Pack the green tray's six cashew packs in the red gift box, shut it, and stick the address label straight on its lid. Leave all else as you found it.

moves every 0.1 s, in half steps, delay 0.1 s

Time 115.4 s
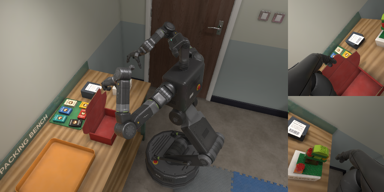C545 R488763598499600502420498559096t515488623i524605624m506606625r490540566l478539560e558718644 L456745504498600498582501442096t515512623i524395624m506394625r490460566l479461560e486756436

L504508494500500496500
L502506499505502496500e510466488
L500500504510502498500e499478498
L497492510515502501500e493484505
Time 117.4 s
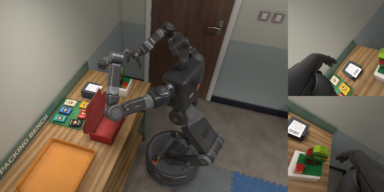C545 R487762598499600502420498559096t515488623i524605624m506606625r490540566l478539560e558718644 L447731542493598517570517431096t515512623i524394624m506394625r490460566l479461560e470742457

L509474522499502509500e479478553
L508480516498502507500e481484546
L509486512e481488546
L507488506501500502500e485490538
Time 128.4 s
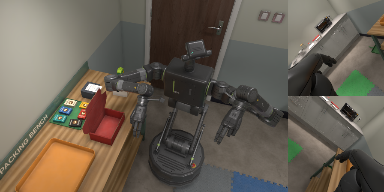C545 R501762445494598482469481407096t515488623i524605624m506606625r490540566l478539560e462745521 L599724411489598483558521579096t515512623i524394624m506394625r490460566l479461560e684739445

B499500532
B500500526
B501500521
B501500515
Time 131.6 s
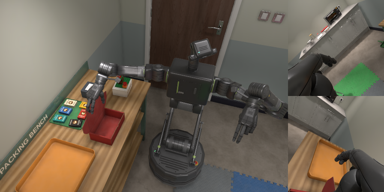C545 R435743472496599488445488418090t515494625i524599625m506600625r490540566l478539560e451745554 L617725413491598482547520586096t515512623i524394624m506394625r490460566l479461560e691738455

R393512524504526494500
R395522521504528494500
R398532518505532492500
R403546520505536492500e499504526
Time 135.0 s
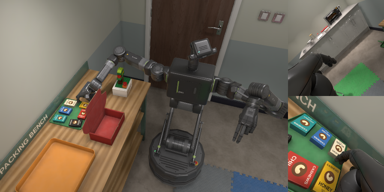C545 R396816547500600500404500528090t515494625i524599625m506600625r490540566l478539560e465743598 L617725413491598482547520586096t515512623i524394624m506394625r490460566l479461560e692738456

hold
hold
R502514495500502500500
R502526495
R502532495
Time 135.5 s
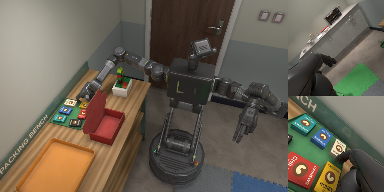C545 R396817547500600500404500528090t515494625i524599625m506600625r490540566l478539560e464743598 L617725413491598482547520586096t515512623i524394624m506394625r490460566l479461560e692738456

R502526495t500502500i500497500m500497500
R502518495t500505500i500495500m500495500
R503512497m500495500
Rt500504500i500496500m500495500
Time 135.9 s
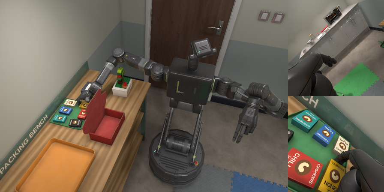C545 R396822546500600500404500528085t515496625i524596626m506597625r490540566l478539560e463744596 L617725413491598482547520586096t515512623i524394624m506394625r490460566l479461560e692738456

Rt500499500i500501500m500495500
Rt500503500i500498500m500499500r500500499
Rt500509501i500496501m500498500r500500498l501500498
Rt500515501i499494501m500496500r500500497
Rt500513501m500495500r500500497l501501497
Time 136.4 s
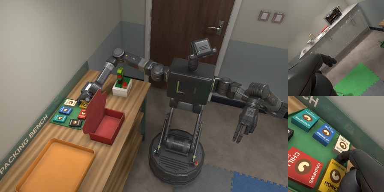C545 R396822547500600500404500528081t515499624i524594626m506594625r490540565l479539559e463744596 L617725413491598482547520586096t515512623i524394624m506394625r490460566l479461560e692738456

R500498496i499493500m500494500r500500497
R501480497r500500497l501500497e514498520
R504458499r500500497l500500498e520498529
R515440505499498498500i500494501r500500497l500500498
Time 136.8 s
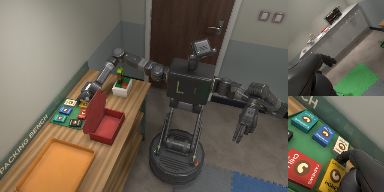C545 R396820547500600500404500528079t515500625i523593625m506594625r490540562l479540555e464744597 L617725413491598482547520586096t515512623i524394624m506394625r490460566l479461560e691738455

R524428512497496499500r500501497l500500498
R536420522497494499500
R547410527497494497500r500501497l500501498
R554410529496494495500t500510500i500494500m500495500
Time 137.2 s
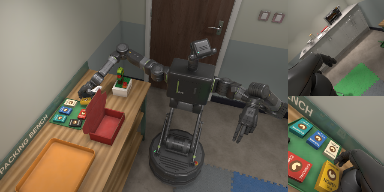C545 R401804551500600498403501526068t515507625i523589626m506590625r490541559l479540553e469741604 L617725413491598482547520586096t515512623i524394624m506394625r490460566l479461560e692738455

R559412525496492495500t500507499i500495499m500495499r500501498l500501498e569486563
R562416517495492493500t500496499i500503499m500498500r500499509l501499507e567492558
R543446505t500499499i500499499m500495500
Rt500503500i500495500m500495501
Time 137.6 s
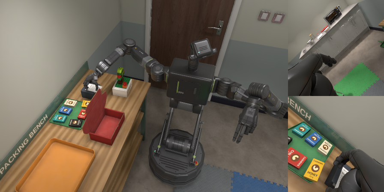C545 R414785557503600494402504521061t515511624i523587625m506585625r490540564l479539557e481737615 L617725413491598482547520586096t515512623i524394624m506394625r490460566l479461560e691738455

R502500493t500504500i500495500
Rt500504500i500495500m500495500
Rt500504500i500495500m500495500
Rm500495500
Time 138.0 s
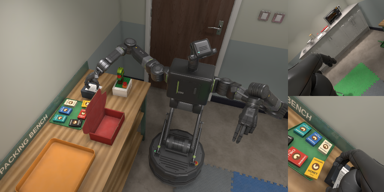C545 R414785556504600495402505521049t515516624i523580625m506578625r490540566l479539559e481737615 L617725413491598482547520586096t515512623i524394624m506394625r490460566l479461560e691738455

R503500497t500504500i500495500m500495500 L507504495500500500500
R503500497t500504500i500495500m500495500
R502498495t500493500i500506500m500508500
R502494495t500486500i500513500m501515500
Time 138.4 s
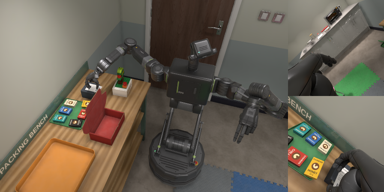C545 R414785557504600495402505521039t515520624i523575625m506573625r490540566l479539559e482737615 L618725413491598481547521586096t515512623i524394624m506394625r490460566l479461560e692738456

Rt500481500i500519500m500520500
Rt500481500i500517500m500518500
Ri500512500
hold
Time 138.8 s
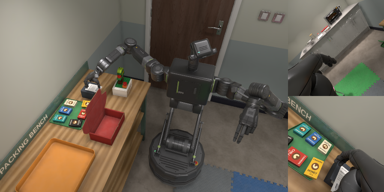C545 R414784557504600495402505521083t515498625i524596626m506596626r490540566l479539559e482737615 L617725413491598481547520586096t515512623i524394624m506394625r490460566l479461560e692738456

hold
B504500500
B516500500
R501500491 B529500500
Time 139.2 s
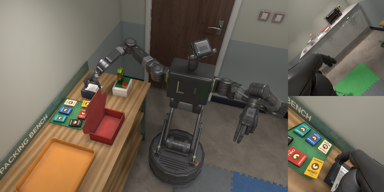C545 R414784556504600494402505521090t515494625i524600626m506599626r490540566l479539559e482737615 L617725413491598481546521586096t515512623i524394624m506394625r490460566l479461560e692738455

B536500499
B532500497
hold
R534478517497500503500
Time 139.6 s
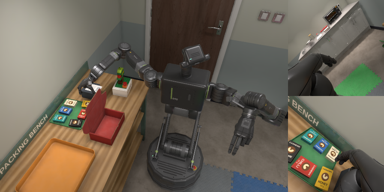C545 R406786541505600496402506521090t515494625i524600626m506599626r490540566l479539559e480736606 L608726397493598483547519586096t515512623i524394624m506394625r490460566l479461560e690739446

hold
R504500511 L503498514
hold
hold
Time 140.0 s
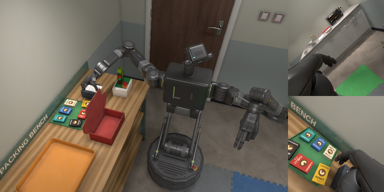C545 R411784547503600494402504521090t515494625i524600626m506599626r490540566l479539559e483736607 L614724404491598480546522586096t515512623i524394624m506394625r490460566l479461560e693739448

hold
hold
hold
hold
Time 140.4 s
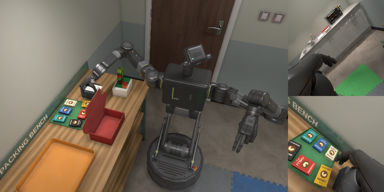C545 R410784544503600495402504521090t515494625i524600626m506599626r490540566l479539559e482736607 L613725401491598481546521586096t515512623i524394624m506394625r490460566l479461560e692740448

R493522505504498499500t500498500i500501500m500502500 L504502500500500500500
R482546505506496498500t500497500i500503500m500504500
R472572506507496497500 L503506492500500500500
R469588510506494498500
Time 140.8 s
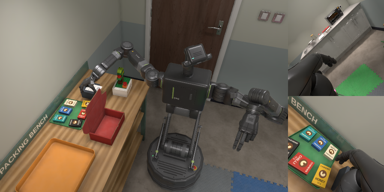C545 R407790547504600497402505519095t515492624i524602625m506602626r490540566l479539559e482736607 L614724402492598480546521586096t515512623i524394624m506394625r490460566l479461560e693739449

R473598513504492499500t500499500
R479596512504492500500e463530476 L502506495
R490580506503494501500
R497558499
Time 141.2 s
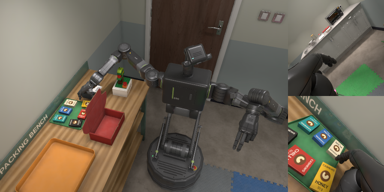C545 R401809550505600501401505514096t515491624i524603625m506603626r490540566l479539559e479738605 L614724402492598480546521586096t515512623i524394624m506394625r490460566l479461560e693740449

R503530497
R504512494500500500500
hold
R506502493
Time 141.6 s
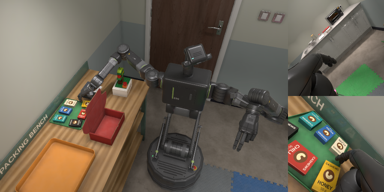C545 R400815551504600501401504513096t515491624i524603625m506603626r490540566l479539559e477740604 L614724402492598480546522586096t515512623i524394624m506394625r490460566l479461560e693740449

R506504493
R505516490501498497500
R503530486
R504534488
R506530493t500503500i500498500m500498499
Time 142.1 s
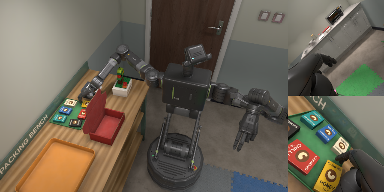C545 R400818549505600502401504512096t515491624i524603625m506603626r490540566l479540559e475740603 L614724402492598480546521586096t515512623i524394624m506394625r490460566l479461560e693740449

R507520495t500505500i500496500m500496499
R507512495i500496500m500496500
Ri500496500m500494501
Ri500496500m500494501
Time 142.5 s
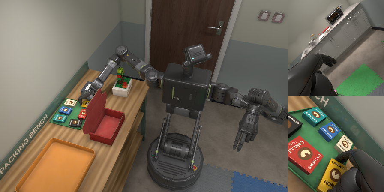C545 R400821549504600502401504513090t515494624i523599626m506599625r490540566l479539559e475741602 L614724402492598480546521586096t515512623i524394624m506394625r490460566l479461560e693740449

Rt500496500i500496500m500495500
Ri500496500m500501500
Rt500502501i500499500m500500499
Rt500510502i500498501m500498500r500501498l500500499
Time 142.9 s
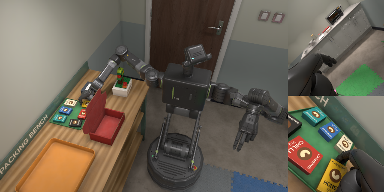C545 R400822549504600502401504513087t515493624i523594625m506595626r490540566l479539559e475741602 L614724402492598480546521586096t515512623i524394624m506394625r490460566l479461560e693740449

Rt500515502i500496501m500494500r500500497l500500497
R507504495t500511501m500495500r500500497
R505500496i500494501m500495500r500500497
R505482496m500494500r500500497l501500498
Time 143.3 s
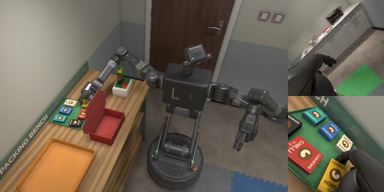C545 R400822549504600502401504513080t515500625i523595626m506595625r490540563l479540557e475741602 L614724402492598480546522586096t515512623i524394624m506394625r490460566l479461560e693740449

R507456495499498498500r500500497l501501498
R510430494497494497500i500495500r500500497l500501498e501502502
R515412494493490494500t500509501r500500497l500500498e503502503
R522400491493488494500l500500498e506498504
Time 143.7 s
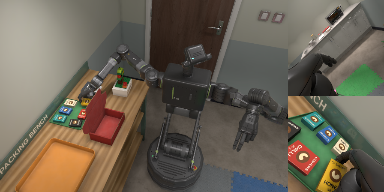C545 R400813549505600501401505511080t515499625i524594626m506594625r490540560l479540554e478739604 L614724402492598480546521586096t515512623i524394624m506394625r490460566l479461560e693740449

R529394491493488494500r500501498l500501498
R532392488494490496500
R533394485494492496500
R535396480496494495500r499501499l500501499
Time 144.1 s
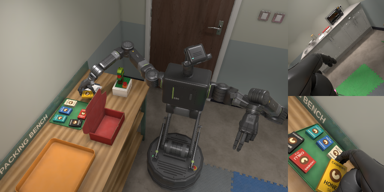C545 R405791549508600497400508503080t515499625i524594626m506594625r490541558l479541552e484736608 L614724402492598480546521586096t515512623i524394624m506394625r490460566l479461560e693740449

R540398476496494495500e482500487
R545400472e477500485
R548400469497496497500r500501499
R551404461
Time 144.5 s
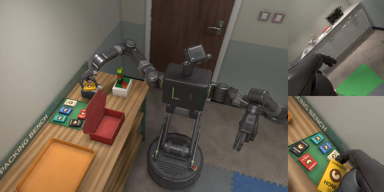C545 R413770545510599495400510499080t515499625i524594626m506594625r490542557l478542551e486732609 L614724402492598480546521586096t515512623i524394624m506394625r490460566l479461560e693740449

R554410451
R561418440497502499500
R565428430
R570444420499504498500
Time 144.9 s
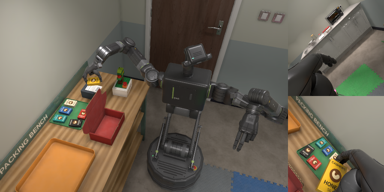C545 R425750536510599494401510499080t515499625i524594626m506594625r490542556l478542551e481725603 L614724402492598480546521586096t515512623i524394624m506394625r490460566l479461560e693739449

R571458411502508499500e467458453
R570478403502510499500e479444450
R570492398500510500500e479450446
R566512398499512503500e468468439
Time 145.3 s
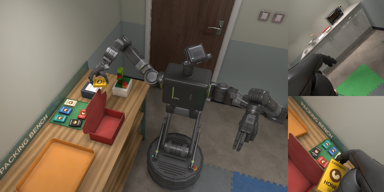C545 R437744522509599495401510503080t515499625i524594626m506594625r490542556l478542551e478714594 L614724402492598480546521586096t515512623i524394624m506394625r490460566l479461560e693739449

R558528399499514503500e464476434
R546546403499514503500
R537560411499514503500
R526574422497514503500
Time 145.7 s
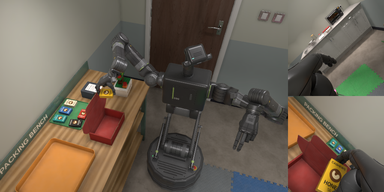C545 R448750502507600496401508512080t515499625i524594626m506594625r490542556l478542551e473702577 L614724402492598480546521586096t515512623i524394624m506394625r490460566l479461560e693740449

R512586431495514504500
R498596445495512504500e446546461
R490600457493510505500e439568474
R483604468491508505500t501509501i499495501r500501500e439578487
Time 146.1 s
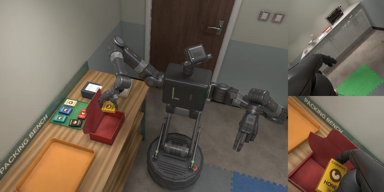C545 R451768489505600494402506520080t515499625i524594626m506594625r490542556l478542551e468698559 L614724402492598480546521586096t515512623i524394624m506394625r490460566l479461560e693739449

R480606476491508505500e445580495
R478604483491508505500
R480596486491508505500
R483576489493506505500
